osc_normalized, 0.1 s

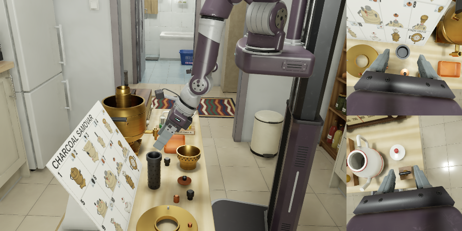R 384 -260 85, 50 13 -86, 26 -97 0, 50. L 348 419 185, 52 7 -85, 13 -99 0, 76. Base. Camera 122 1208 608, 21 -90 -38, -97 -24 2

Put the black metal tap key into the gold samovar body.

[0.003, -0.002, -0.026, 0.000, 0.000, 0.000, -0.07, 0.000, 0.000, 0.000, 0.000, 0.000, 0.000, -0.62, 0.000, 0.000, 0.000]
